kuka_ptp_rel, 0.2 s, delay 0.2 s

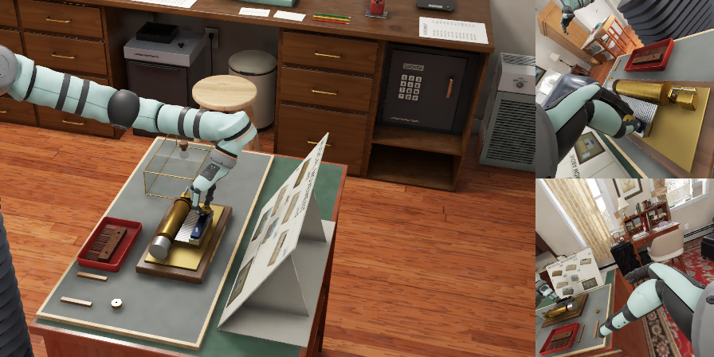R joints 18 71 -14 132 -109 38 -115, 410 -136 1079, -5 91 -41, 99 0 -10, 81, tips 13 -10 103, 18 89 104, 3 90 105. L joints 44 52 -8 49 133 -134 -54, 486 464 900, 0 0 -100, 10 100 0, 13, tips 18 -26 104, 18 -50 106, 4 -54 106. Torso joints 275. Base. Camera 1328 -485 1894, -46 67 -58, 80 59 4

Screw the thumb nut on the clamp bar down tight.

R: PTP_REL {A1 -0.03, A2 0.02, A3 0.03, A4 0.00, A5 0.05, A6 -0.02, A7 -0.03}
L: PTP_REL {A1 -0.01, A2 -0.01, A3 0.05, A4 0.05, A5 -0.01, A6 -0.03, A7 0.06}
L: GRIP(24.6)
L: SET_thumb({thumb_x -0.8, thumb_y 5.4, thumb_z 0.2})
L: SET_index({index_x 0.1, index_y -7.4, index_z -0.8})
L: SET_middle({middle_x 0.0, middle_y -5.1, middle_z -0.9})
